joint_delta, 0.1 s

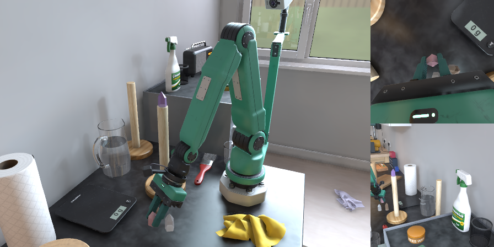R joints -57 10 146 -8 0, 202 311 816, 29 44 -85, 84 -54 0, 26. Camera -115 823 1398, 35 -84 -42, -92 -39 0

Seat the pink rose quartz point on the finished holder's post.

R512440496565498489
